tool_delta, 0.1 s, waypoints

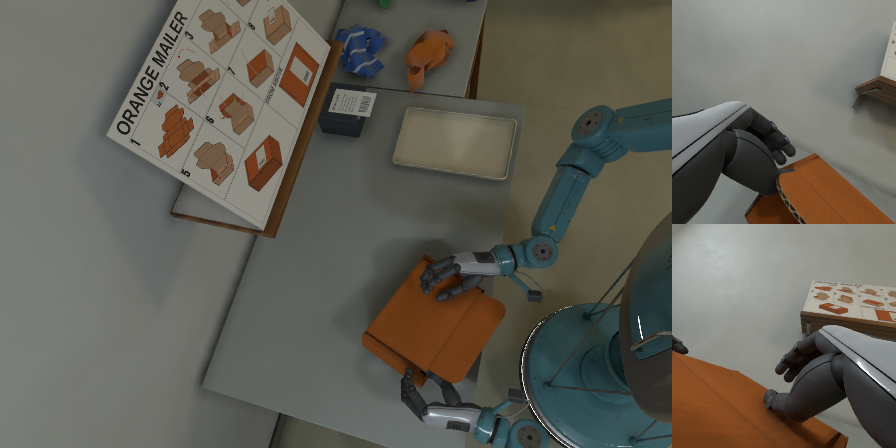R 20 1009 295, -78 46 -43, -59 -78 23, 26, tips 18 31 122, 21 72 126, 4 72 126. L -29 1004 136, -48 26 84, 87 26 41, 18, tips 14 -29 125, 21 -62 126, 4 -61 125. Base. Camera 1906, -17 89 41, 98 18 0

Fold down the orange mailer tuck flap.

R495492505501499499528t488472501i500500500m500500500 L501495498502499500485t505486496i500501500m500500500 B500500500
